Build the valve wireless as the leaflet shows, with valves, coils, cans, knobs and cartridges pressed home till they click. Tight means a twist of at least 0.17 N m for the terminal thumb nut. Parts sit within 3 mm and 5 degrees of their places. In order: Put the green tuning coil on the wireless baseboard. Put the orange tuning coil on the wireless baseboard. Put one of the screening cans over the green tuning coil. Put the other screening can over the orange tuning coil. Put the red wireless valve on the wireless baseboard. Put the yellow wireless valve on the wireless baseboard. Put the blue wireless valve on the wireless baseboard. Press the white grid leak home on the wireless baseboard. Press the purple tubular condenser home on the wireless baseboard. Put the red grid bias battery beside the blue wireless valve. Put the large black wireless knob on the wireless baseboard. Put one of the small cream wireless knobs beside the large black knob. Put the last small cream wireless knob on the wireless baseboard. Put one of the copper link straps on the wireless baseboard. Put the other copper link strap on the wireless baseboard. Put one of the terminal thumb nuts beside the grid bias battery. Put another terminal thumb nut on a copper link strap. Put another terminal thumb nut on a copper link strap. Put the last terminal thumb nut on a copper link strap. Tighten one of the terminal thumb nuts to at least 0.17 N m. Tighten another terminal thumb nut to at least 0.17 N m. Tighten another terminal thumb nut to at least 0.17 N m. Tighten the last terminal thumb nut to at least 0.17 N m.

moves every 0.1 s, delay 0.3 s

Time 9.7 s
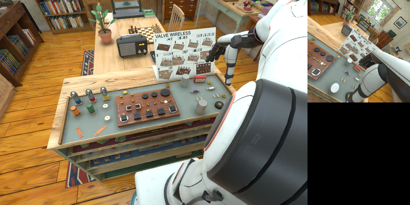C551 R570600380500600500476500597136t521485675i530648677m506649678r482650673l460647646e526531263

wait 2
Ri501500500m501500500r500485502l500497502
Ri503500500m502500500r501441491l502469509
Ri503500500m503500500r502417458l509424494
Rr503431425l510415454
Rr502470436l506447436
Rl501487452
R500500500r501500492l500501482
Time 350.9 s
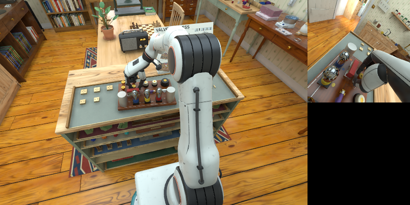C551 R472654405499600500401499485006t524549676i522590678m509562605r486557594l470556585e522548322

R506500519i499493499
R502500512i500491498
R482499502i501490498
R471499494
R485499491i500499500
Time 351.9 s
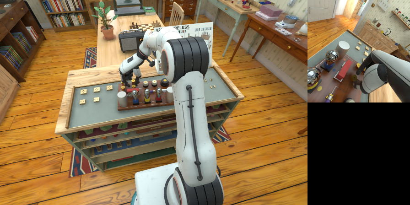C551 R465654410500600500401500485011t516542677i522586678m509562605r486557594l470556585e519553326

R520499496t504511498
R530499504t501508498
R515500508t498500500
R498500511t497497500
R494499517t498496501i499499500
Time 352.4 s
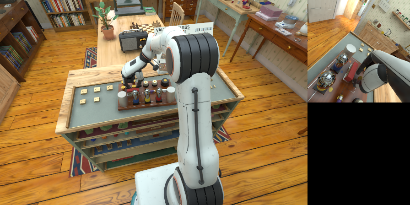C551 R470654405500600501401500485006t524547676i522587678m509562605r486557594l470556585e521548321

R499499522
R506500520i499494499
R502500512i500492498
R481499501i500491498
R471499494i500493499
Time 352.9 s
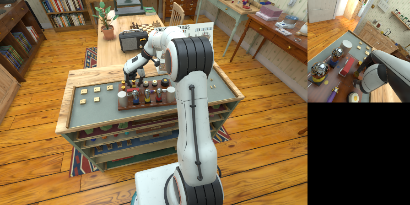C551 R470654412500600499401500485012t521545676i521594679m509562605r486557594l470556585e521552327

R486499491i500499500
R504499488i499502501
R507499482t502503499i500503500
R502499479t505504499
R496499481i500501500
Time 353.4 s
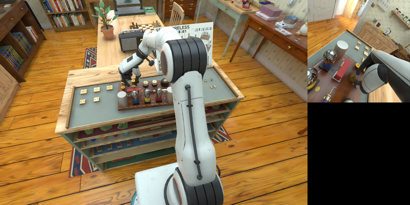C551 R464654411500600500401500485010t519542677i522586678m509562605r486557594l470556585e519554328

R500499487t506510499
R520499496t503511498
R530499504t502508499
R516500508t499500500
R497500511t498497501
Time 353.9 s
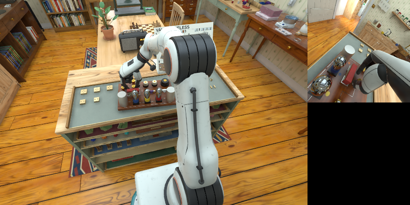C551 R466654404500600500401500485009t523545677i522588678m509562605r486557594l470556585e520549322

R494499517
R499499522
R506500520t499499500i499493498
R502500512i500491498
R482499501i500491498
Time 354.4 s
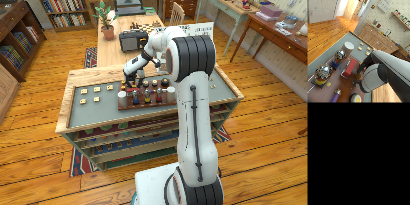C551 R470654410500600499401499484011t522546677i522595679m509562605r486557594l470556585e522551325

R471499494i500493499
R485499491i500499500
R502499491i499502501
R505500493i499503500
Rt504503499
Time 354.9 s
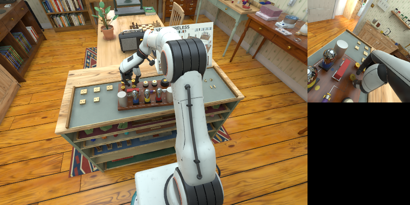C551 R463654412500600500401500485010t520542677i522585678m509562605r486557594l470556585e519554328

Rt506503500
R500499498
R501499495t507504500
R502500486t508504499
R501500480t508505499
R496499480t509508499
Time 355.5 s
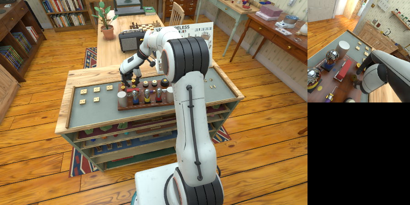C551 R464654411500600500401500485011t518543677i522587678m509562605r486557594l470556585e519553326

R499499486t506511498
R520499497t502510498
R531499505t498502499
R516499508t495497501
R498500511t495495501i500499500
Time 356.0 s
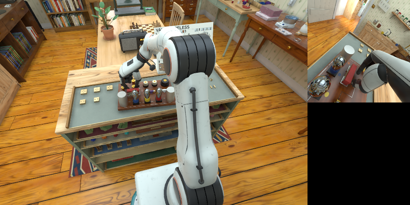C551 R465654404500600500401500485007t526546677i522587678m509562605r486557594l470556585e520548322

R495500518
R500499522
R506499519i500493499
R502499511i501491498
R481499502i501490498
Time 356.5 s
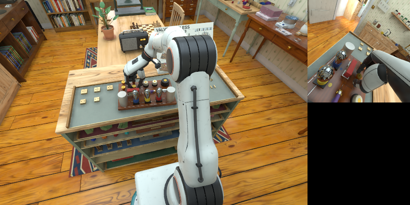C551 R470654409499600499401499485011t522545677i522594679m509562605r486557594l470556585e522551325

R471500494i501492498
R485500490i500499500
R505499490t500497500i499506501
R513499489i499507501
R512499490500494501500t504498500
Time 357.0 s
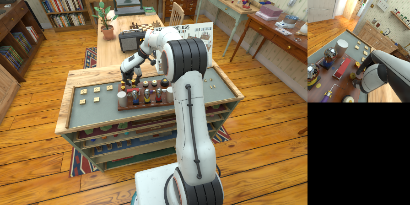C551 R464654413500600499401500485008t521544677i522585677m509562605r486557594l470556585e519554328

R507499495500479500500t503499500
R502501499499466499500t501500500i500502500
R499502500499460499500
R500501500499466499500t499501500
R500500499498482499500
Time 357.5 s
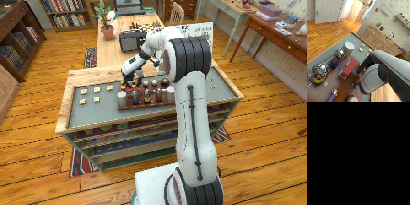C551 R467654409499600501404500471014t522540677i522591678m509562605r486557594l470556585e519554328

hold
hold
hold
R501500500500500500500t500505500i500496500
Rt500511500i501490500
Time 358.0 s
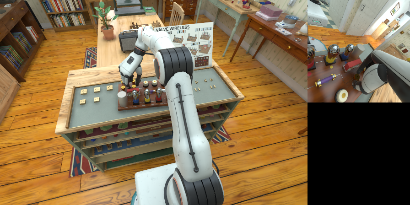C551 R467655409500600500427500432014t521541677i522592678m509562605r486557594l470556585e515565338

R501499499500506500500t500504499i500497499
R501499499500513500500t501511497i501490497m500500497r500501497l501500498
R501499499500515500500t502520493i503482493m500499495r500500496l501501496
R501498499501516501500t503524492i503477492m500500495r500500496
R501498498501516501500m500500495r500500496l501501496
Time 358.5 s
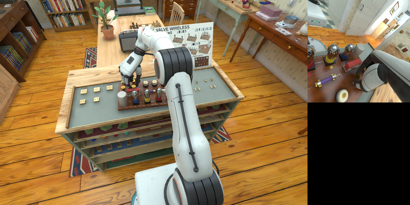C551 R467655409500600500425500434008t521545677i522588679m509562605r486557594l470556585e515565337

R501498498501516501500t504524492m500500495r500500496l501501497
R501498499501516500500t506524492i504478492m500500496r500501496l501501497
R501498499501516500500m500500496r500501496l500501497
R501498499501516501500m500500496r500501496l500500497
R501498499501516501500m500500496r499501496l500501497
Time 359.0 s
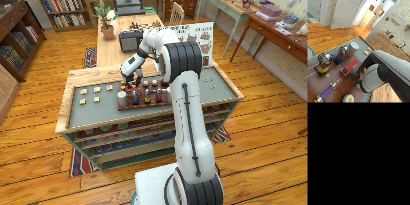C551 R467655409500600499409500460005t518547676i522586677m509562598r486557588l470557579e518558332

R501498499501516500500m500501496r499501496l500501497
R501498499501516500500
R501498499501515500500t508523492m500502498r500502498l500501498
R501498499501514500500
R501498499501513500500
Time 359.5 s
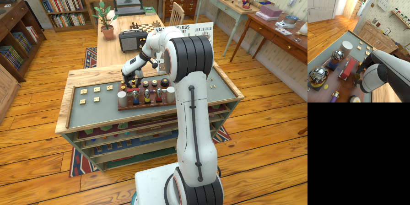C551 R468655409500600499401500489005t519548676i523586677m509562591r486559582l469559574e521551324

R501498499501513501500
R501498499501514500500
R501498499501514500500
R501498499501514500500
R501498499501512500500
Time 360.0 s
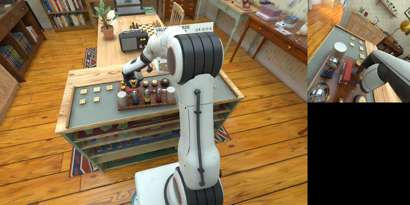C551 R468655409500600499401500516006t520548676i523586677m510564589r486560580l469560572e522546318

R501498499501508500500
hold
hold
Rt506518495i502484495
Rt502506499i500494499
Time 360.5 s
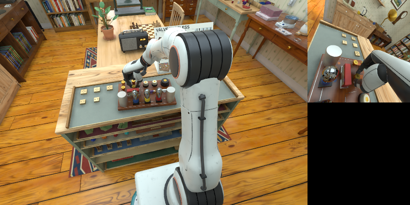C551 R468655409500600500407500538006t520548676i523586677m510564589r486560580l469560572e522542312

Rt500499500i500501500
Rt500499500i500501500
Rt500498499i500501499
Ri500502500
Rt501494500i500505500m500499502r500499502l500499502
Ri499506500m500501505r500496504
Rt502495501i499503500m500498509r500498508l501497507
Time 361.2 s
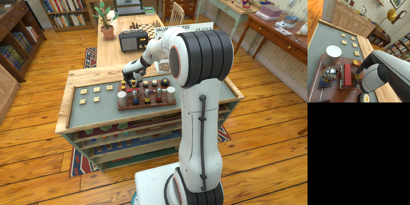C551 R468655409500600500408500538009t519546676i523588678m510564589r486560580l469560572e522542312

Ri499501500m499500508r500499506l502496506
Rm499499505r500500504l501498507
Ri499500500m500500503r500500503l501499505
Rm500500503r500500503l500501504
Rm500500503r500500503l500500502
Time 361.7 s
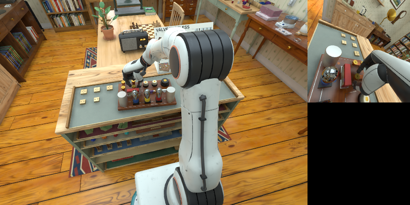C551 R468655409500600500408500538018t521539676i522594678m509563598r486557587l469556579e522542312

Rm500500503r500500503l500500501
R501499499500497500500m500500503r500500503
R500499499500484500500
R500499499500470500500m500500502
R501500500500463500500
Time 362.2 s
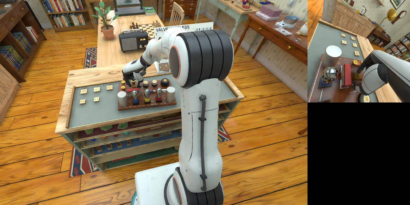C551 R468655409500600500408500538018t521539676i521595678m509562602r486557592l469555584e522542312

R501500500499462500500
R500499499498463500500
R500499499498463499500
R500500500499463499500
R500500500499465499500
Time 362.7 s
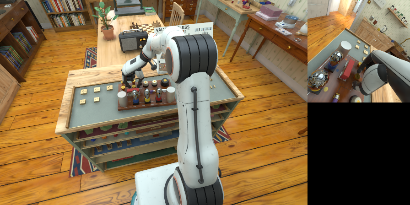C551 R468655409500600501401500486018t521539676i521595678m509562605r486557594l469555584e521550324

R500500499498479499500
R500500499498493499500
hold
hold
hold
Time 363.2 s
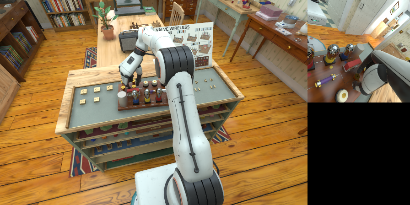C551 R467655409499600501427500432018t521539676i521595678m509562605r486557594l469555584e515565337

hold
Rt500502500i500498500
R501498499500501500500t500508500i500493500
R501498499500507500500t500511500i501489500
R501499499500513500500t500510500i501489500
R501499499500516500500t501504499i501496499m499500499r500500499
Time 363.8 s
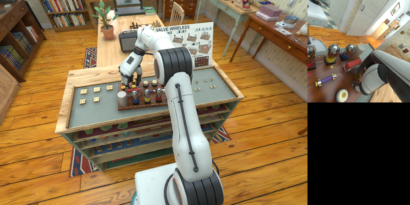C551 R467655409500600500427500431018t521539676i521594678m509562605r486557594l469555584e514566338

R501499499501516501500t502512495i502489495m500500496r500500496l501501497
R501500499501516501500t503521492i503480492m500499495l501501496
R501499499501516501500t504522492i503480492m500500495r500500496
R501498499501516501500t504523493i503479493m500500496r500500496l501501496
R501498499501516500500t505522493m500500496r500500496
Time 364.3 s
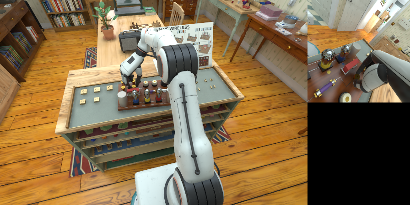C551 R467655409500600499414500449007t520546676i522586678m509562604r486557592l470556583e517560334

R501498499501516500500t506523493m500500496r500501496l501501497
R501498500501516501500t507523493m500500496r500501496l500501497
R501498500501516501500t508523493m500500496r499501496l500501497
R501498500501516500500m500500496r499501496l500501497
R501498499501515500500m500500496l500501497
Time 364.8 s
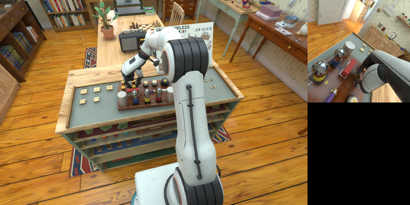C551 R467655409501600499403500477005t518547676i522585677m509562597r486557586l470557577e520553327

R501499499501514500500
R501499499501514500500t508523493m500501497r500502498
R501498499501513500500
R501498499501513500500
R501499499501514500500t510523493r499502499
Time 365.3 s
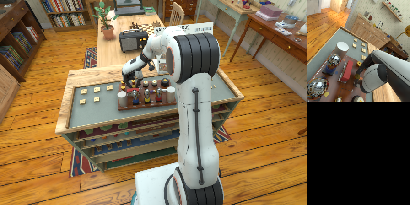C551 R468655409500600499400500507005t518548676i522585677m509563591r486558581l469559573e521547320

R501499499501514500500
R502498499501513500500
R501499499501508500500
R501499499
R501499500500501500500t511523492
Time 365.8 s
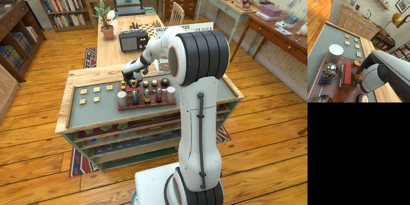C551 R468655409500600500405500532005t518548676i522585677m509564589r485561579l469559572e522543314

hold
hold
Rt509517495i502485495
Rt503506499i501495499
Rt500499500i500501500l500500501
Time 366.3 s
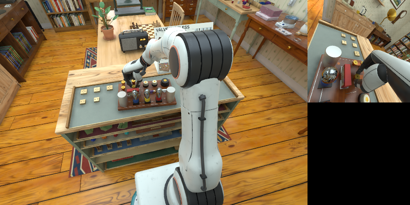C551 R468655409500600500408500538005t518548676i522586677m509564589r485561579l469559572e522542312

Rt500499500l500500501
R501499499t500498500i499502500l501500500
Rt500498500i499502500l501500500
Rt501494500i499505500m500499502r500499502l501499501
Rt502494500i499506500m500500503r500500505l500500504
Rt503496500i500504500m500500508r500499506l500499505
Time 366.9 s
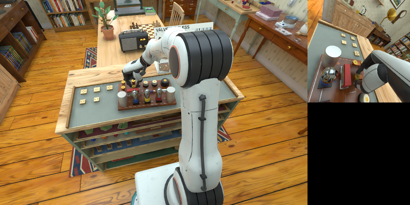C551 R468655409500600500408500538010t518545676i522589678m509564589r485561579l469559572e522542312

Ri500501500m500496509r501495507l502496506
Rm499499510r500497508l501497507
Rm499500507
Rm499502505r500501504l500500503
Rt501500500m500500503r500500503l501500502
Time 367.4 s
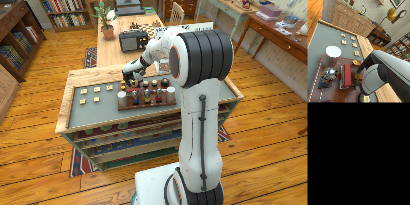C551 R468655409500600500408500539017t520539676i522595678m510560598r486557587l470556579e522542312

Rm500500503
R501497499
R501489499
R500481501500498500500
R499478509500489500500
R498481518500479500500t500501500i500498500
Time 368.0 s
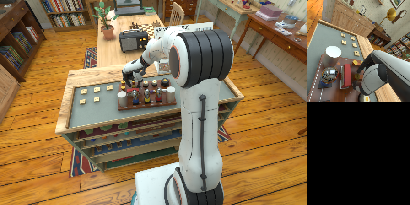C551 R468654409500600500408500539017t521539676i522595678m509561605r486557594l470555584e522542312

R498489526500476500500t500504500i500496500
R497496530499476500500i500495500
R497502526499478500500i500495500
R498507519499482500500t500502500i500497499
R499507511500488500500t501512497i501488496m500500497r500500497l500501498
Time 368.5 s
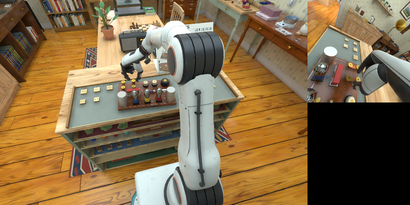C551 R466645416500600501401500514015t521540676i522593678m509561606r486557594l470555584e521547320

R500505504t500499500i499500500m500501500r500499500l501500500
R500502500500499500500t501505499i501494499m500500498r500500498l500500499
R500501499t501511497i502488497m500500496r500500496l500500496
Rt500499500i500501500m500500501r500500501l500500501
R501500499t499493502i498509502r500500503
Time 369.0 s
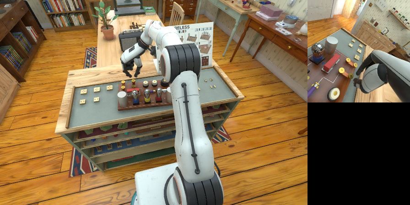C551 R465648425500600500401500486001t522549675i523583676m509562604r486557592l470556583e519562335

Ri498512503r500500503l500500503
hold
Rl501500500
R500502499l501500500
R500507500
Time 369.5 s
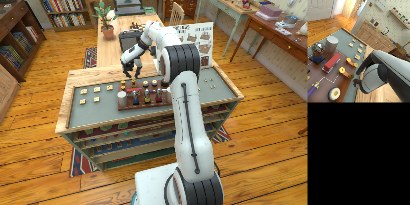C551 R465649425500600500401500486007t522546676i522586677m509562605r486557594l469556584e519562336

R501511500
R501512500
R496510499
R486505497
R487500494
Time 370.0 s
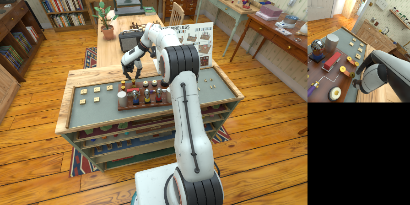C551 R465652425500600500401500486009t521544676i522588678m509562605r486557593l470556584e518563337

R500498491
R508498487
R507498481
R502499479t506503500
R496499481t508507500
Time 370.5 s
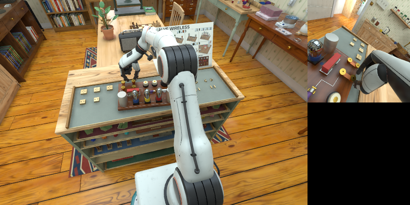C551 R462654423501600500401501485010t517543676i522588678m509562606r486557593l470556584e517563336

R503499489t508510499
R524499498t504511498
R530499505t502507498
R512498508t498500500
R497500512t497497501
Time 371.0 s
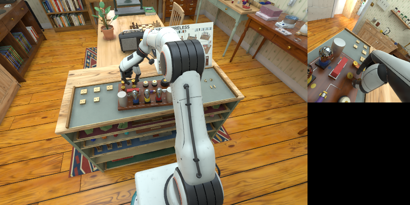C551 R465654416500600500401501486008t524545677i522588678m509562606r486557593l470556584e518556330

R495500518i499497500
R501499521i499495499
R508499518t499499500
R499499510i500490498
R477499500i501491498
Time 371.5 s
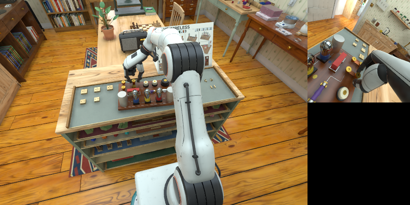C551 R468654422500600499401500485011t522546677i521595679m509562605r486557593l470556584e520560334

R472499493i500494499
R490499490i500501500
R506498487i499503501
R507499481
R501499480t505504499i500502500
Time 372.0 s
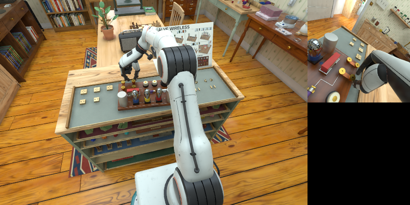C551 R462654424501600500401501485010t519542677i522584677m509562605r486557593l470556584e517564337

R495499481t507507499
R503499488t507510498
R524499498t504511498
R529499506t501507498
R512499508t498499500
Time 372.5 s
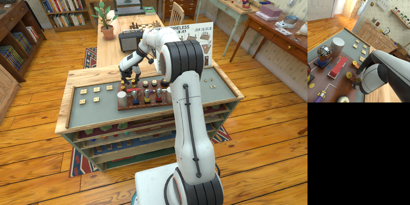C551 R463654416500600500401500486013t522540678i522587678m509562606r486557593l470556584e518557331

R497500512t497497501
R496500518
R501499522t499498501i499496500
R508499518i499492499
R499499509i500491498
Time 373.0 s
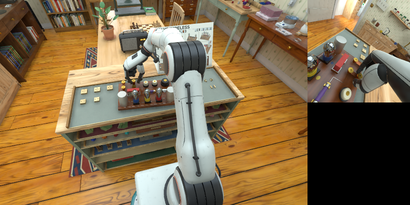C551 R468654420500600499401500485010t522546676i522593679m509562605r486557593l470556584e520558333

R477499500i501491498
R471499493i500494498
R490499490i500501500
R506499487t501501499
R507499482t503503499i499504501
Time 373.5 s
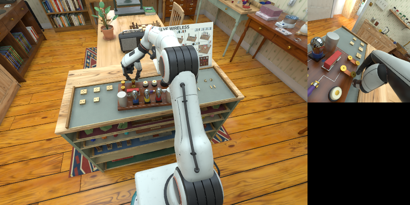C551 R463654425500600499401500486008t521545677i522585678m509562605r486557593l470556584e518564337

R501499479t505503499
R495499481t507507499
R503499488t507509498i500501500
R525499498t504511498
R529499505t501506499
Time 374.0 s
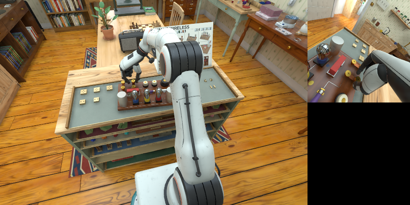C551 R463654417500600501401501486016t519538678i522588678m509562606r486557593l470556584e518558332

R511499508t498499500
R497500512t497497501
R495500519i499497500
R501499522i499496499
R508500517i499492498
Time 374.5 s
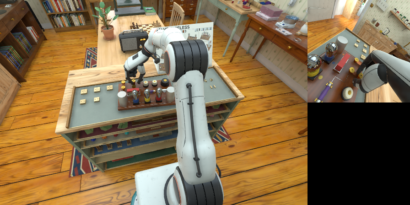C551 R469654418500600499401500485008t523547676i523590678m509562606r486557593l470556584e521556331

R499499509i501490498
R476499500i501491498
R472499493i500494499
R490499490i500501500
R505498487i500503501
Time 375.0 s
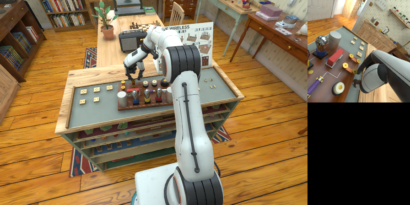C551 R467654426500600499401500486008t522545677i522587678m509562605r486557593l470556584e519564337

R506499481
R502499479t506503499
R495499481t507507499
R493499487t506510498i499501500
R495499494t503510498
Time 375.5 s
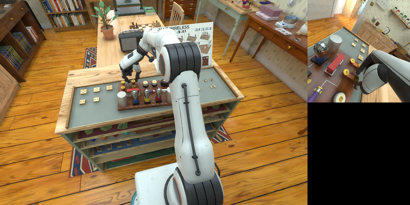C551 R463654419501600501401501486015t517538678i522587678m509562605r486557593l470556584e518559333

Rt501509498
Rt500507499i500501500
Rt499507499
R510500500t498507498
R529500503
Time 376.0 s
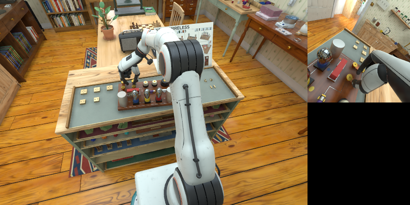C551 R462654415501600500401501486010t525543677i522587678m509562605r486557593l470556584e517556330

R530499507t497503499
R511498508t498497501
R496500512t499495501
R495500519i499496499
R501499521t500497501i499495499
